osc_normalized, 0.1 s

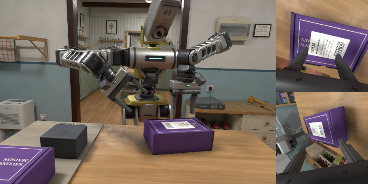R 487 -176 184, 2 77 -64, -1 -64 -77, 79. L 488 12 137, 0 0 -100, -2 -100 0, 66. Base. Camera 1132 -298 355, -96 19 -21, 19 98 3

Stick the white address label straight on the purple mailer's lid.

[0.000, 0.000, 0.000, 0.000, 0.000, 0.000, -0.45, -0.019, 0.128, 0.053, 0.000, 0.000, 0.000, -0.36, 0.000, 0.000, 0.000]
